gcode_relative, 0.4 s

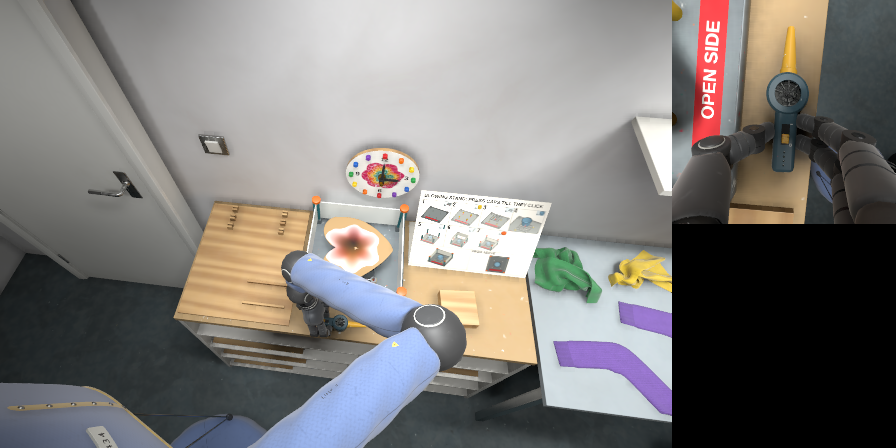R 662 -136 30, 11 -21 -97, -89 -46 -1, 23, tips 0 -22 176, 15 24 178, -15 24 178. Base. Camera 334 -393 1312, 44 28 -85, 53 -85 0

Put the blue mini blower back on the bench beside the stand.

G91 G1 X0.3 Y-0.4 Z-1.5 A0.0 B0.0 C0.0 S8.6
